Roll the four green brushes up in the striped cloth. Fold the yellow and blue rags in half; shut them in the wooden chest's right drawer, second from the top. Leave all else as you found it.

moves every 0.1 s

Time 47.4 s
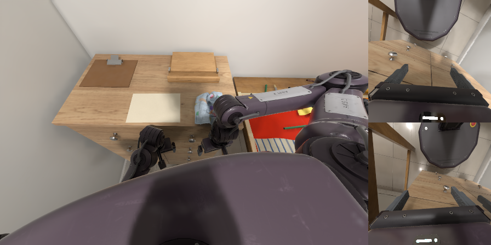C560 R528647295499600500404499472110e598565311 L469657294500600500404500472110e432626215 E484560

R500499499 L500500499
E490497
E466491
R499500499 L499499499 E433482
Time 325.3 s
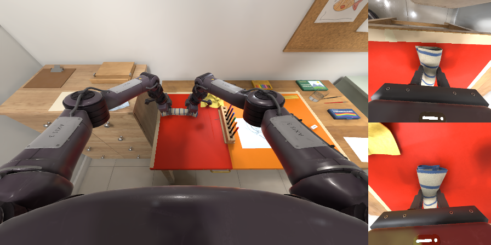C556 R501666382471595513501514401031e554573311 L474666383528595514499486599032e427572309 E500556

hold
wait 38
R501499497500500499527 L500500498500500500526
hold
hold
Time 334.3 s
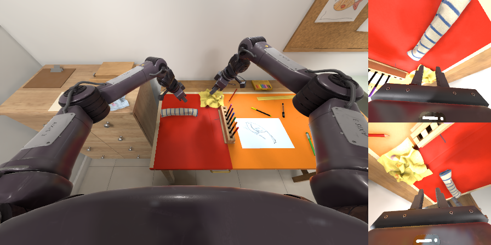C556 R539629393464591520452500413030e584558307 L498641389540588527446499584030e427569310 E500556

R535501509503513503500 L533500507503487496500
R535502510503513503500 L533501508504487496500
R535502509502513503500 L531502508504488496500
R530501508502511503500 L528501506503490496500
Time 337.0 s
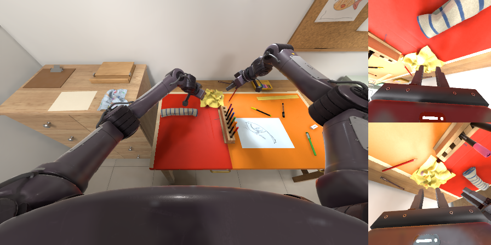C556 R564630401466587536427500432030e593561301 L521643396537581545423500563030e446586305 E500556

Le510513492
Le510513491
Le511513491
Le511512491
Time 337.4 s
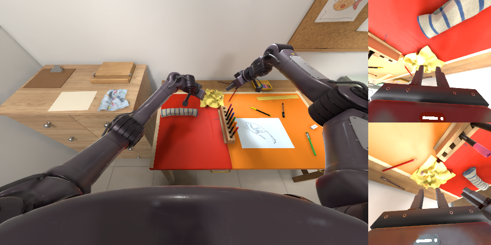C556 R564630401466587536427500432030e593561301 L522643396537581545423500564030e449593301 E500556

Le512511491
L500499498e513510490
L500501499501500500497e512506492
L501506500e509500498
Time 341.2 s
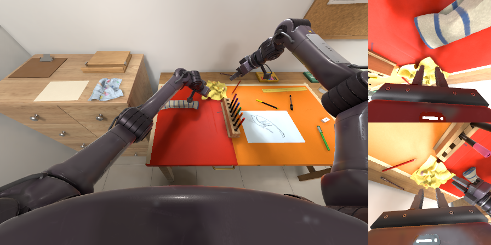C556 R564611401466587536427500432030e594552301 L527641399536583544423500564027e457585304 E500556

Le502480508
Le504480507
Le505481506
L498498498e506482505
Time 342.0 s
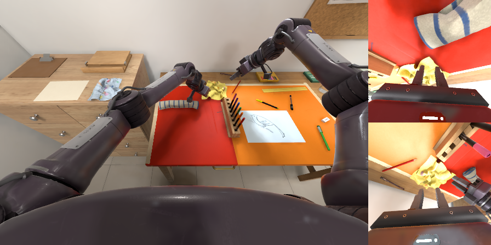C556 R564611401466587536427500432030e594552301 L527641399536583543423500564027e457572309 E500556

Le508488501
L498498497
Le507495500
L498499497
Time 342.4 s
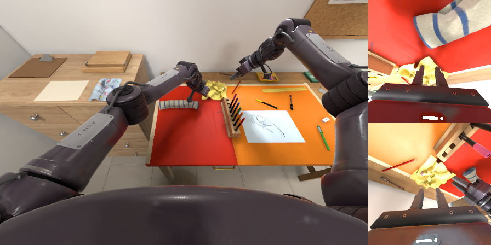C556 R564611401466587536427500432030e594552301 L527641399536583543423500564027e457568309 E500556

hold
hold
hold
L498501497
L499504498
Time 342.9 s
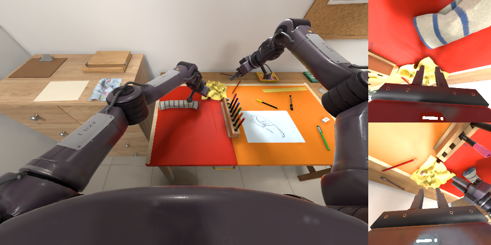C556 R564611401466587536427500432030e594552301 L527641399536583543423500564027e457568310 E500556

L500506498
L500507498
L499508498
L499507498
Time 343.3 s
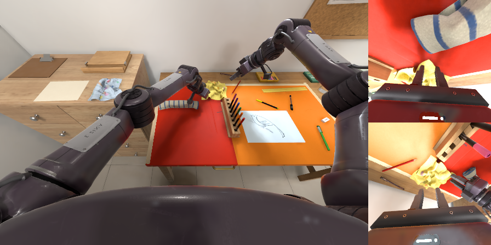C556 R564611401466587536427500432030e594552301 L528645400536583543423500564027e462569308 E500556

L499505497
L499503496
L497501496500500501500
hold
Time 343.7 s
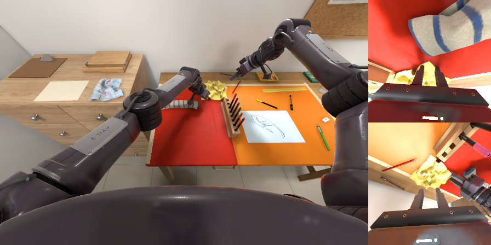C556 R564611401466587536427500432030e594552301 L528647400535583543423500564027e468570306 E500556

hold
hold
hold
hold
L498499496
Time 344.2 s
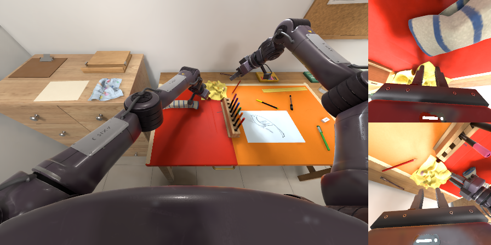C556 R564611401466587536427500432030e594552301 L528647400535583543423499564027e469570305 E500556

L498500496
L498501495
Le499502500
hold
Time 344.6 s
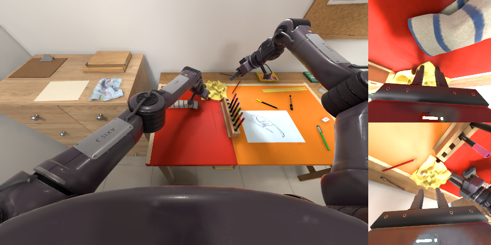C556 R564611401466587536427500432030e594552301 L528647401535583543423499564027e471569305 E500556

hold
L497501495500499500495
hold
L497501494500500500500
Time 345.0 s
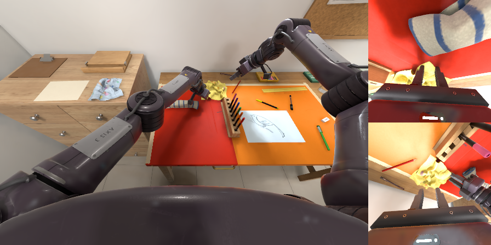C556 R564611401466587536427500432030e594552302 L528647401535583544423500563026e470569305 E500556

Le502502499
L496500496
L497500495
L497500495500500500493
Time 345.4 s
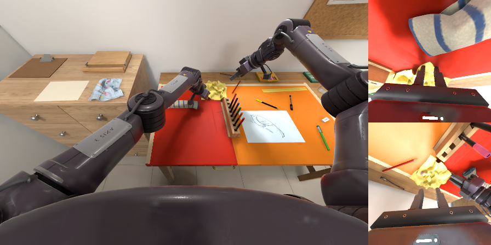C556 R564611401466587536427500432030e594552301 L528647400535583543423500563016e471570305 E500556

Le498501501
hold
hold
L497501495500500500496
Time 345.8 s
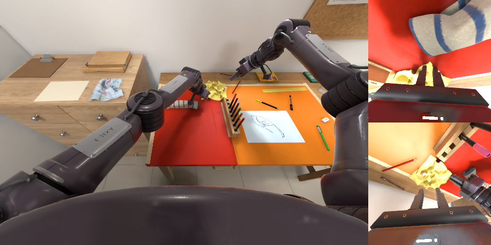C556 R564612401466587536427500432030e594552301 L528647400536583543423500563011e470570305 E500556

hold
hold
hold
L496501495500500501496
Le500502499
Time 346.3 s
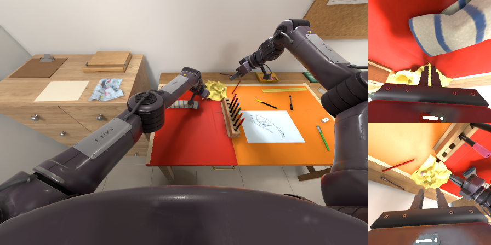C556 R564612401466587536427500432030e594552301 L528647400535583543423500564005e471570305 E500556

L497501495500500500497
hold
hold
L497500494
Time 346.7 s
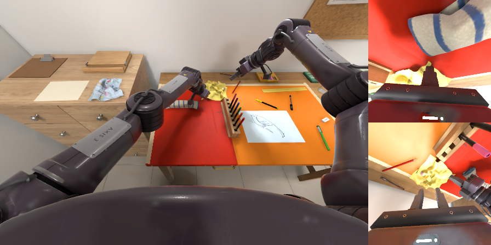C556 R564611401466587536427500432030e594552301 L528647401535583544423500564000e470570305 E500556

hold
L497501495
hold
hold
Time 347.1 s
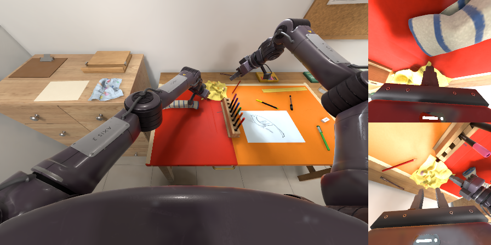C556 R564611401466587536427500432030e594552301 L528647400535583544423500563000e469570306 E500556

hold
hold
hold
hold
hold
hold
hold
hold
hold
hold
hold
L497500495
hold
L497501495
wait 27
L497500495
hold
L497501495
hold
hold
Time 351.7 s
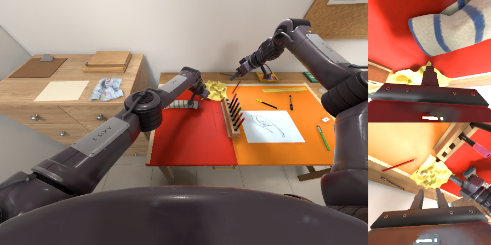C556 R564611401466587536427500432030e594552301 L528647400535583544423500564000e468570306 E500556

hold
hold
L497497495
L496496495
L495494494e490505504
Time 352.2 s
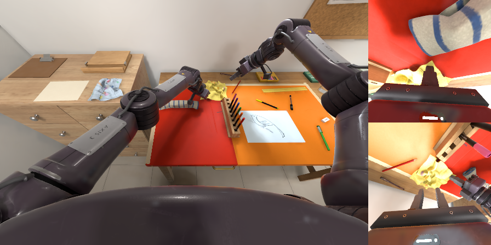C556 R564612401466587536427500432030e594552301 L528647400535583544423499564000e466569306 E500556

L494489495e486507504
L492489495499500500500e489505503
L495490496
hold
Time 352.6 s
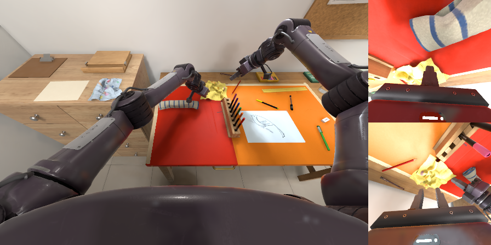C556 R564611401466587536427500432030e594552301 L526643399535583543423500563000e459572308 E500556

hold
hold
hold
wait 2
L497498496
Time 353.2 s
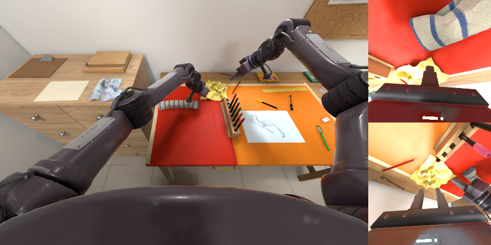C556 R564611401466587536427500432030e594552301 L526643399535583543423500563000e459571308 E500556

hold
hold
hold
hold
L498498496
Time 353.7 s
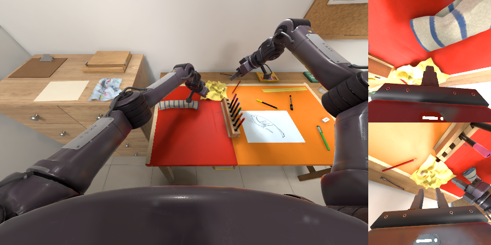C556 R564611401466587536427500432030e594552301 L526643399535583543423500563000e458572308 E500556

R497499497 L497498496 B501499500
R496499496 L495499496 B501497500
R495499496 L494499496 B502495500
R495499496 L493499495 B503494500
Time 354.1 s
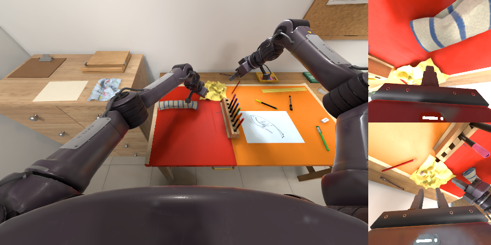C556 R563611400466587536427500432030e594553300 L525642398535583543423500563000e455573309 E500556

R493499495 L493499494 B503493500
R491499495 L490499494 B504492500
R490498494 L489499493 B504491501
R489499493 L489499493 B505490501
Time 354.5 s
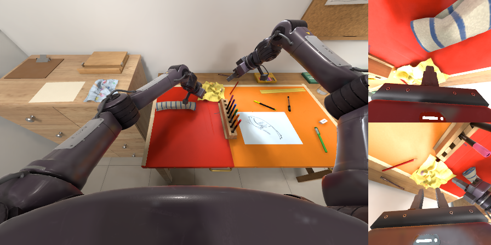C556 R559611398466587536427500432030e595553299 L521643396535583543423500563000e447575309 E500556

R488500492 L488499492 B505489500
R488499492 L488499492 B506488500
R487499492 L487500492 B506487500
R486499492 L486499492 B506487501
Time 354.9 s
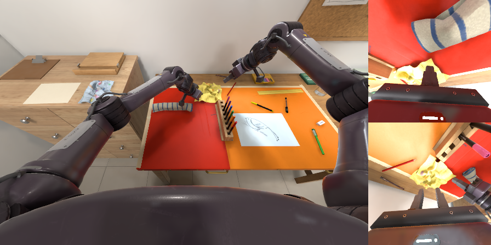C556 R554611395466587536426500432030e597554298 L515643393535583543423500563000e439577309 E500556

R486499492 L486499492 B507486501
R485499492 L485499492 B507486500
R485499492 L485499492 B507486500
R485499491 L486499492 B507485501
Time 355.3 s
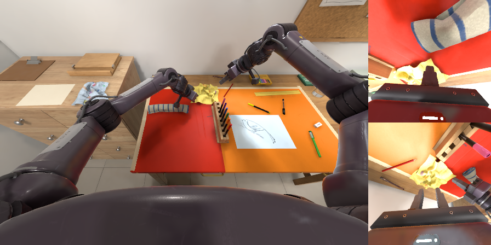C556 R547611392466587537427500432030e597555297 L509642390535583543423500563000e431579307 E500556

R485499491500501500500 L486499492 B507485501
R486500492 L486500492 B506486500
R486499492 L485499492500501500500 B506486500
R485498492 L485499492 B507486501
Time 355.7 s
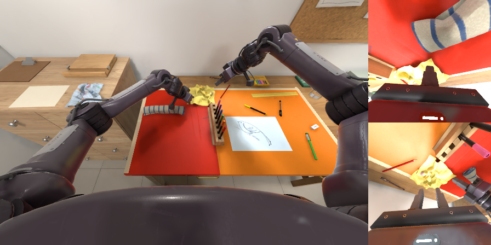C556 R542611389467587537426500433030e598557297 L503642387536583543423500564000e423581306 E500556

R487499493 L487499493 B506487501
R488500493 L488499494 B506488500
R488499493 L488499493e491499498 B505489500
R489498493 L489499494e492497499 B505490500
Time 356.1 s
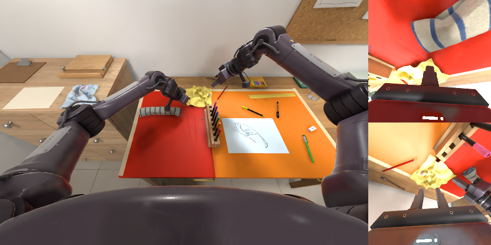C556 R536611387467587537426500433030e597557298 L498643385535583543423500564000e418581304 E500556

R490499494 L491499495 B504491500
R491499495 L492499495 B504492500
R492500495 L493500495 B504493501
R494499496 L493499496 B503494501
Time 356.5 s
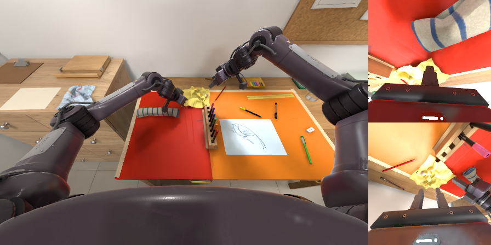C556 R533611385467587537426500433030e597558298 L495642383536583543423500564000e414581303 E500556

R495499497 L495500497 B502495500
L497499497 B501497500
R498499498
hold
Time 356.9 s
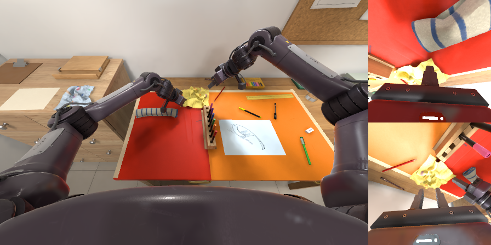C556 R532611385466587537426500433030e597558299 L494642383536583543423500564000e413581302 E500556

hold
hold
hold
L501499500498500502530
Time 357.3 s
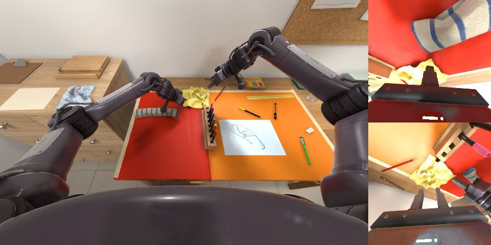C556 R532611385467587537426500433030e598558299 L494643383535584542423500564000e413581302 E500556

L502498500495500504500
L503497501492500507500
L504496502490500509500
L505496501489500510500
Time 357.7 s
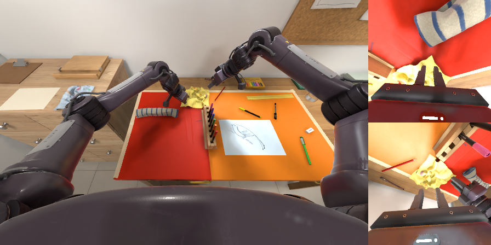C556 R532611385467587537426500433030e597558299 L496642384526592531423500564026e424576308 E500556

L504496501489500509500
L503498501490500508500
L502500500493500506500
L501504499496500504500
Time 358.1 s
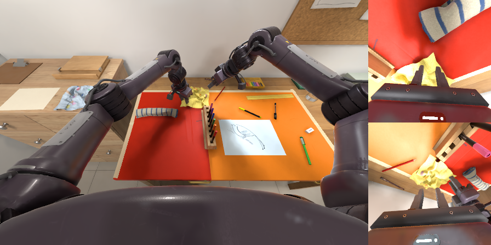C556 R532611385466587537426500433030e597558298 L497642385515597518423500564030e443568312 E500556

L500508499
L500510499
L500510499
L500508499
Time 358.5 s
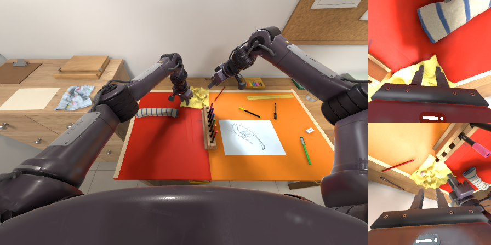C556 R532611385467587537426500433030e597558299 L498646385514597517423500564030e449568311 E500556

L500505498
L500502498
hold
hold
hold
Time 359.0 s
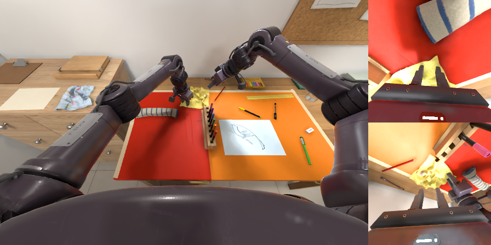C556 R532611385466587537426500433030e597558299 L498648386515597517423500564030e450568311 E500556

L498499497
L498500497
L498501497
L499501497
L499501497
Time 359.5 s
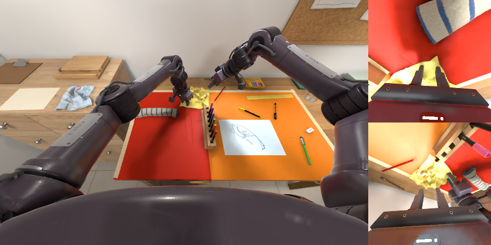C556 R532611385466587537426500433030e597558299 L498648386515597517423500564030e450569311 E500556

L499502497
L499502497500500500493
hold
hold
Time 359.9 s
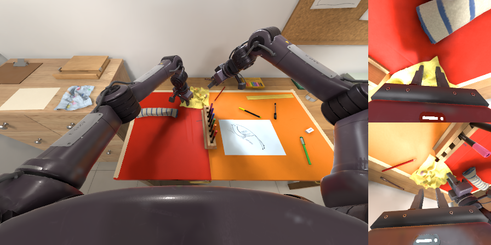C556 R532611385466587537426500433030e597558299 L498648386514597518423500564028e450569311 E500556

L498503497500500500504
L498502497
hold
L498502498500500500496
hold
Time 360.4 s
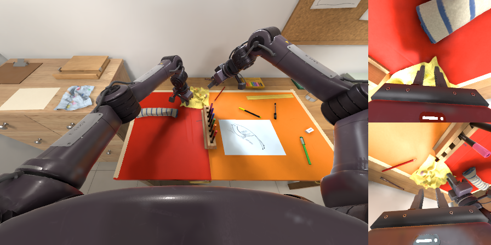C556 R532611385466587537426500433030e597558299 L498648386515597518423500564024e450569311 E500556

L498502497500500500495
hold
hold
hold
L498502497500500500494
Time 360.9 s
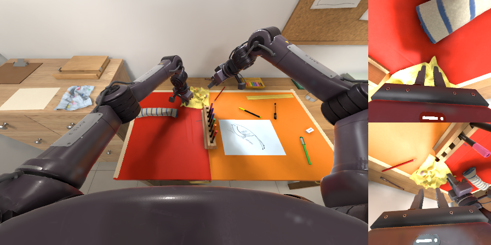C556 R532611385466587537426500433030e597558299 L498648386515597518423500564019e450569311 E500556

hold
hold
hold
L498501497499500500495
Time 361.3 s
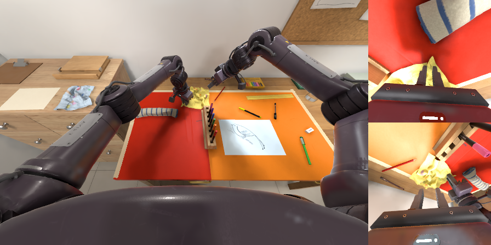C556 R532611385466587537426500433030e597558299 L498648386515597518423500564008e450569311 E500556

hold
L499502497500500500497
hold
L498502497500500500497
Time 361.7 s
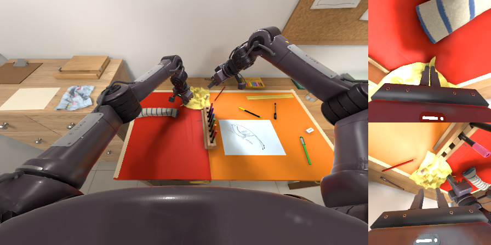C556 R532611385466587537426500433030e597558299 L498648386515597517423500564002e451568311 E500556

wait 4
L499501497
hold
hold
L498502496
hold
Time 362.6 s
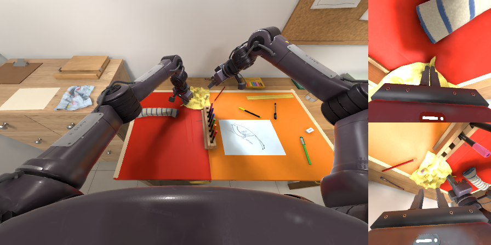C556 R532611385466587537426500433030e597558299 L498648386515597517423500564002e451568311 E500556

hold
L497500497
R498499499 L495499497501500500500
R497499499500501499500 L492496498502500499500
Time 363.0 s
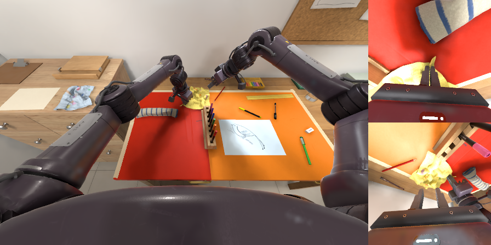C556 R532611385466587537426500433030e597558299 L497648386515597518423500564002e448569311 E500556

R496499500 L490494499
R495500500499501499500 L487493499501500499500
R494501500498501499500 L485493500502500498500
R492501500498501498500 L482494500502499498500
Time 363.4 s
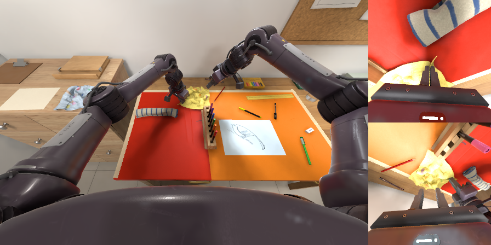C556 R530612385468588536425500434030e595557300 L492645386517596520423500564002e439570311 E500556

R491501500498502498500 L480495501
R489502500498502498500 L478497501501500499500
R489502500498501498500 L477498501
R488502500497501498500 L477499500501500499500
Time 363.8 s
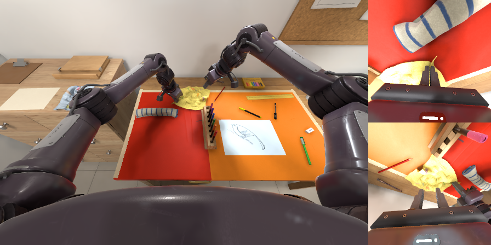C556 R526613386472590533423500436030e590557304 L483644388518596522423500564002e430571310 E500556

R488502500497502497500 L477499500501500499500
R488502500498502497500 L476499501
R489502500497501498500 L476499501501500499500
R490502500497501498500 L477499501
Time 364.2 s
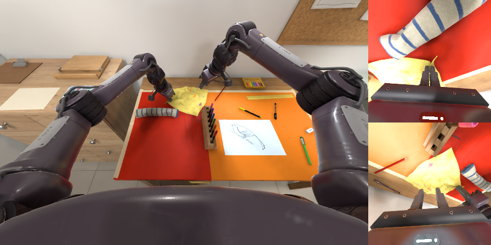C556 R521614386476592530422500438030e583555307 L473644388519595523423500564002e422572308 E500556

R489502501497502498500 L477499501
R488502501497502498500 L478498501501500500500
R489502500497501497500e477491508 L478498501501500499500
R489503500498501497500e479491507 L477499500501500499500
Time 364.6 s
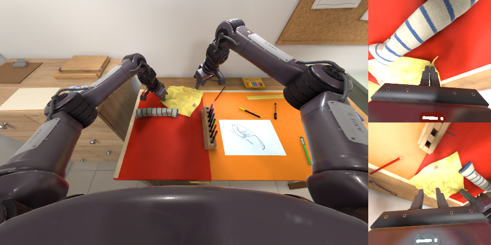C556 R516616387480595525420500440030e574553310 L463644390520595524423500564002e416572306 E500556

R489502500498502498500e477492505 L477499500
R489502500497502498500 L478499501501500499500
R490501500497501498500 L478499501
R491502499498501498500 L481499500
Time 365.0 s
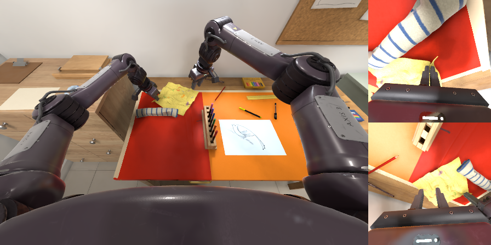C556 R511617388484596522419500441030e565550313 L453643391521594525423500564002e410572304 E500556

R493502499498501498500 L485499500501500500500
R495501499e481494502 L489498500
R497500499 L492498499
R500499499500501500500 L496498499
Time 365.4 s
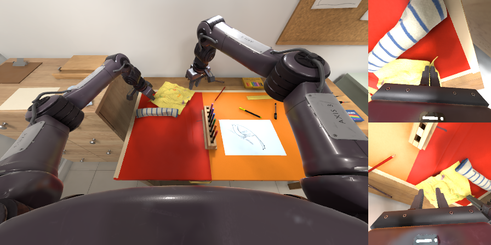C556 R509617388486597520418500442030e560548313 L447643391521594526423500564002e408572303 E500556

L500499499
hold
hold
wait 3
R502500498 L503499499
